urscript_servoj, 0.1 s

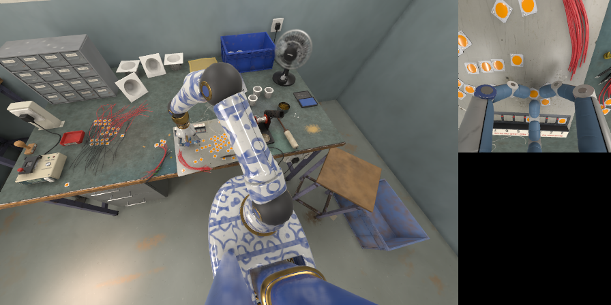R joints -17 45 17 95 -17 42 -21, 496 245 779, 0 1 -100, 46 89 1, 18, tips 0 -17 132, 15 8 133, -15 8 132. Torso joints 474. Base. Camera 4 137 1481, 48 -11 -87, -22 -98 0
servoj([-0.2964, 0.7887, 0.2910, 1.6628, -0.2937, 0.7273, -0.3641])
rq_move(223)
set_thumb([0.000, -0.017, 0.132])
set_index([0.015, 0.008, 0.133])
set_middle([-0.015, 0.008, 0.132])
set_torso([0.474])
set_base([0.000, 0.000, 0.0000])

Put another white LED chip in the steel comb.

servoj([-0.3665, 0.8193, 0.2112, 1.5743, -0.2151, 0.7493, -0.1083])
rq_move(250)
set_thumb([0.000, -0.014, 0.131])
set_index([0.010, 0.006, 0.130])
set_middle([-0.010, 0.006, 0.130])
set_base([0.000, 0.000, -0.0001])
